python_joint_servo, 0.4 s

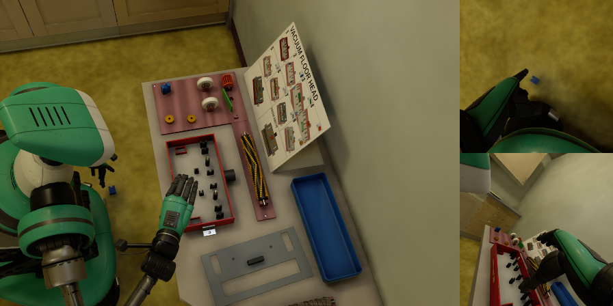R joints 33 73 38 124 132 -62 -25, 480 -221 953, 32 56 -76, 36 67 65, 96, tips 15 -12 123, 21 106 124, 4 106 125, -13 107 122, -28 104 102. L joints -13 4 8 95 18 -49 55, 232 235 208, -15 -63 -76, -34 -69 64, 35, tips 15 -44 123, 27 -145 95, 7 -44 69, -18 -145 97, -21 -40 55. Torso joints 9. Base. Camera 411 -731 2171, 18 44 -88, 96 -28 5
right.servo_j([0.569, 1.270, 0.670, 2.158, 2.300, -1.089, -0.443])
right.gripper.move(0.096)
right.move_thumb(0.015, -0.012, 0.123)
right.move_index(0.021, 0.106, 0.124)
right.move_middle(0.004, 0.106, 0.125)
right.move_ring(-0.013, 0.107, 0.122)
right.move_little(-0.028, 0.104, 0.102)
left.servo_j([-0.228, 0.067, 0.139, 1.660, 0.310, -0.854, 0.953])
left.gripper.move(0.035)
left.move_thumb(0.015, -0.044, 0.123)
left.move_index(0.027, -0.145, 0.095)
left.move_middle(0.007, -0.044, 0.069)
left.move_ring(-0.018, -0.145, 0.097)
left.move_little(-0.021, -0.040, 0.055)
torso.move(0.009)
base.move(0.000, 0.000, 0.000)

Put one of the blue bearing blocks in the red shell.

right.servo_j([0.567, 1.268, 0.669, 2.158, 2.298, -1.089, -0.444])
left.servo_j([-0.087, 0.104, 0.072, 1.429, 0.320, -0.802, 1.121])
left.gripper.move(0.036)
left.move_thumb(0.016, -0.044, 0.123)
left.move_index(0.027, -0.146, 0.095)
